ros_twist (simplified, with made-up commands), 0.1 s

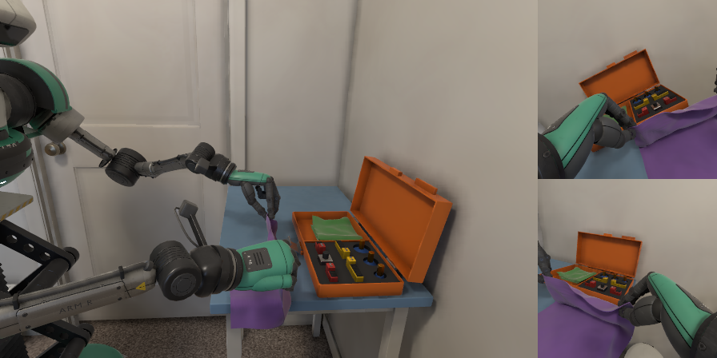R 669 -191 848, 36 55 -75, 91 -3 41, 0, tips 16 37 125, 24 49 125, 8 49 127, -10 43 56, -22 42 51. L 675 15 867, 40 -27 -88, -91 3 -42, 0, tips 14 -36 125, 23 -47 125, 7 -48 126, -10 -43 56, -22 -42 51. Base. Camera 581 -645 1175, 12 94 -31, 99 -12 3

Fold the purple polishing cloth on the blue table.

right_twist: {linear: {x: -0.072, y: -0.006, z: -0.025}, angular: {x: 0.09, y: -0.26, z: 0.04}}
right_gripper: {position: 0.000}
right_thumb: {thumb_x: 0.000, thumb_y: 0.000, thumb_z: 0.000}
right_index: {index_x: 0.000, index_y: 0.000, index_z: 0.000}
right_middle: {middle_x: 0.000, middle_y: 0.000, middle_z: 0.000}
right_ring: {ring_x: 0.000, ring_y: 0.000, ring_z: 0.000}
right_little: {little_x: 0.000, little_y: 0.000, little_z: 0.000}
left_twist: {linear: {x: -0.074, y: 0.006, z: -0.028}, angular: {x: -0.02, y: -0.34, z: -0.01}}
left_gripper: {position: 0.000}
left_thumb: {thumb_x: 0.000, thumb_y: 0.000, thumb_z: 0.000}
left_index: {index_x: 0.000, index_y: 0.000, index_z: 0.000}
left_middle: {middle_x: 0.000, middle_y: 0.000, middle_z: 0.000}
left_ring: {ring_x: 0.000, ring_y: 0.000, ring_z: 0.000}
left_little: {little_x: 0.000, little_y: 0.000, little_z: 0.000}
cmd_vel: {linear: {x: 0.000, y: 0.000}, angular: {z: 0.00}}
